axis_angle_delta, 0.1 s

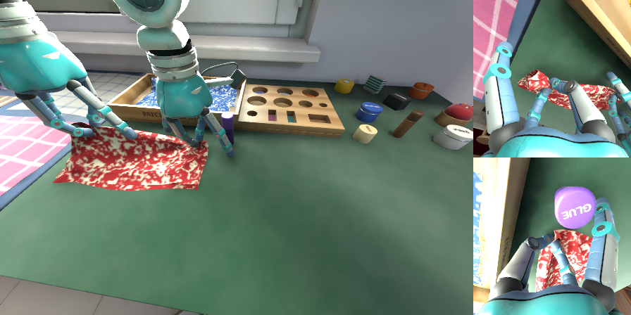R 401 36 795, 3 -1 -100, -81 59 -3, 0, tips 0 -7 125, 78 0 121, 0 4 125, -75 0 122. L 412 208 836, 0 1 -100, 91 -42 -1, 0, tips 0 3 123, 76 0 121, 0 -9 123, -85 0 117. Base. Head -8 48. Camera 155 -11 1005, 66 -9 -74, -14 -99 0

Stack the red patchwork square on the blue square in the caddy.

right position: -0.2 0.0 -0.1; rotation: -0.68 0.71 0.21 0.2; gripper: 0.0; thumb: 0.0 3.7 -3.6; index: -0.1 0.0 0.0; middle: 0.0 -4.6 -5.5; ring: 0.0 0.0 0.0
left position: 0.0 0.0 0.2; thumb: 0.0 -3.3 -3.3; index: 0.0 0.0 0.0; middle: 0.0 4.2 -4.8; ring: -0.1 0.0 0.0
